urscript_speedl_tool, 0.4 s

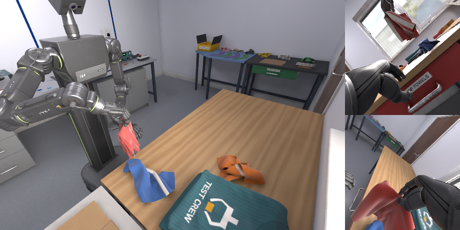R -214 383 547, 16 98 7, 89 -17 42, 0, tips 14 38 102, 18 50 105, 3 48 104, -11 44 102, -23 46 92. L -229 634 734, 52 74 -43, -57 67 48, 34, tips 13 -16 105, 17 -62 105, 4 -63 105, -10 -63 102, -23 -65 92. Base. Camera 1412, -1 54 84, 100 3 0

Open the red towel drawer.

speedl(in_tool([0.001, -0.008, 0.042, 0.00, 0.00, 0.00]), a=5) # right
rq_move(255) # right
set_thumb([0.000, 0.000, 0.000]) # right
set_index([0.000, 0.000, 0.000]) # right
set_middle([0.000, 0.000, 0.000]) # right
set_ring([0.000, 0.000, 0.000]) # right
set_little([0.000, 0.000, 0.000]) # right
speedl(in_tool([-0.001, 0.030, 0.033, 0.00, 0.00, 0.00]), a=5) # left
rq_move(146) # left
set_thumb([0.000, 0.000, 0.000]) # left
set_index([0.000, 0.000, 0.000]) # left
set_middle([0.000, 0.000, 0.000]) # left
set_ring([0.000, 0.000, 0.000]) # left
set_little([0.000, 0.000, 0.000]) # left
set_base([0.000, 0.000, 0.000])
